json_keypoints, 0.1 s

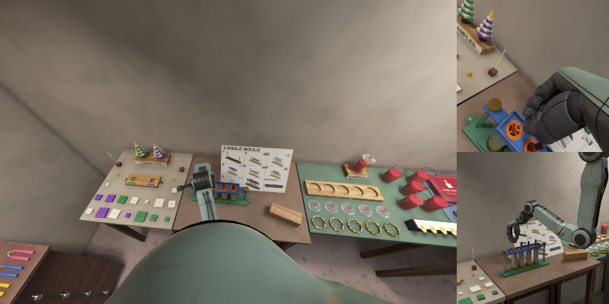R 553 49 226, 5 -1 -100, 100 -1 5, 3, tips 19 45 148, 30 68 150, 8 68 150, -13 51 69. Base. Camera 105 -13 998, 62 -11 -78, -17 -99 0
{"arm": {"points": [547.2, 49.9, 345.5, 541.4, 49.2, 225.1, 564.4, 49.0, 226.2], "thumb": [18.8, 45.5, 148.1], "index": [30.4, 67.7, 149.8], "middle": [7.6, 67.5, 149.5], "ring": [-13.2, 51.0, 69.4]}, "base": [0.0, 0.0, 0.000]}

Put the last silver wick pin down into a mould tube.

{"arm": {"points": [546.6, 49.9, 325.4, 543.1, 49.3, 205.0, 563.0, 49.1, 206.1], "thumb": [19.1, 50.5, 146.9], "index": [29.8, 64.9, 148.9], "middle": [7.5, 65.1, 148.6], "ring": [-13.2, 50.7, 70.1]}, "base": [-0.1, 0.0, 0.000]}
